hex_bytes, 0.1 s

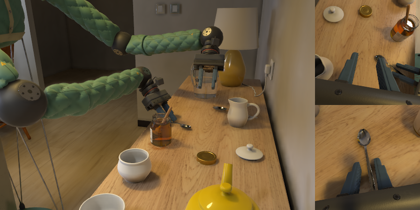R 45 400 942, 56 70 -45, -63 0 -78, 26. L 175 262 933, -17 74 -65, -97 0 25, 36. Camera 1239, 0 34 94, 100 1 0

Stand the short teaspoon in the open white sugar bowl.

800800800800800800C47800800800800800800AD2
